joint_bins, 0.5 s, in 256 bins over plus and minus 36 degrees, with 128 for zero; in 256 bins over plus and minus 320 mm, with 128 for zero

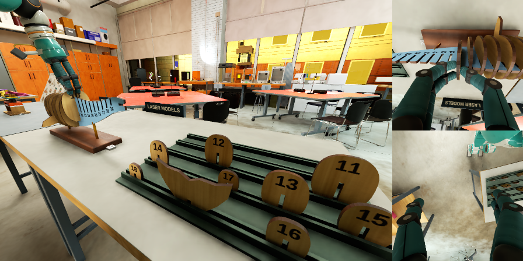R joints 19 147 19 88 -30 109 111, 292 -329 1333, 0 0 -100, 0 100 0, 126, tips 0 -75 146, 12 74 147, -12 74 147. L joints 131 125 -123 72 -75 83 67, 285 718 1024, 20 -4 -98, -13 99 -7, 3, tips 0 12 145, 12 -9 146, -12 -8 147. Torso joints 472. Base. Head 41 20. Camera 178 61 1064, 71 62 -34, 66 -75 0

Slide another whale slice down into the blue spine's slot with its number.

128 128 128 128 128 128 128 255 128 128 128 128 128 128 128 128 128 124 129 155 143 121 148 137 52 128 132 128 128 123 128 128 123 128 128 128 128 128 128 128
